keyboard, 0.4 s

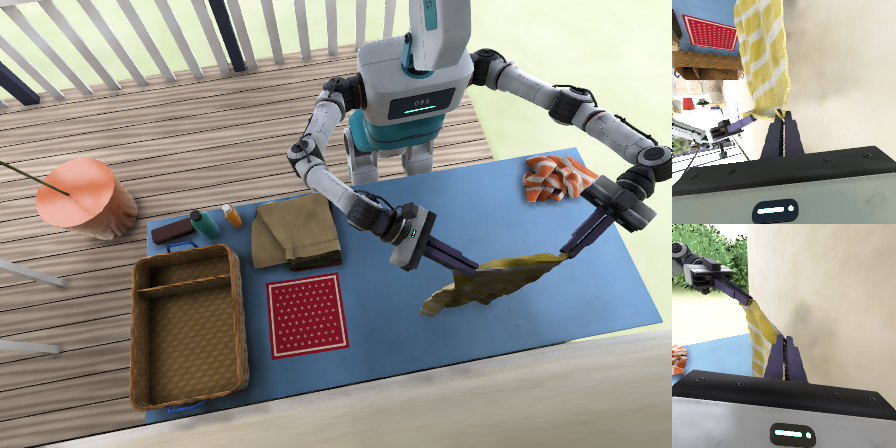R 265 783 208, 88 28 -39, -41 0 -91, 4. L 484 782 245, -70 29 -65, 68 0 -73, 4. Base. Camera 1296, -3 93 37, 100 3 0

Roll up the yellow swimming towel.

R> d8 f18 s37 k1 e7 l2 x4 L> d5 f18 s37 k1 q7 j1 x4
